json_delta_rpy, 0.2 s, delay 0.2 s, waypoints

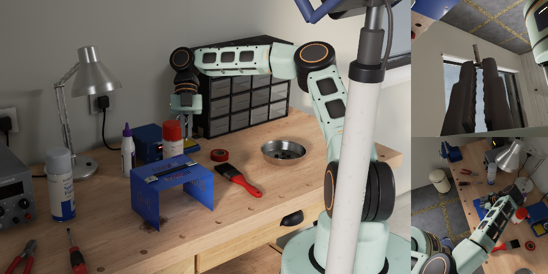R 558 -29 245, -47 45 -76, -70 -72 0, 7. Camera -419 971 884, 61 -68 -41, -74 -68 2

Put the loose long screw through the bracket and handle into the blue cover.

{"arm": {"position": {"x": 16.1, "y": -53.5, "z": -32.4}, "rotation": {"roll": 12.6, "pitch": 12.9, "yaw": -9.4}, "grip": 0.05}}
